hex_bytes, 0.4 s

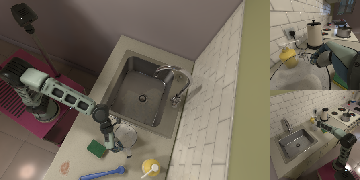R 37 911 88, 67 70 -23, -26 -7 -96, 0, tips 13 34 104, 19 44 106, 4 44 105, -10 40 102, -23 41 92. Camera 1997, 11 90 42, 99 -12 0

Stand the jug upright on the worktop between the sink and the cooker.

7FD81180081F7F381BFFF8008008008018128077FF8108058047E57F2800800800
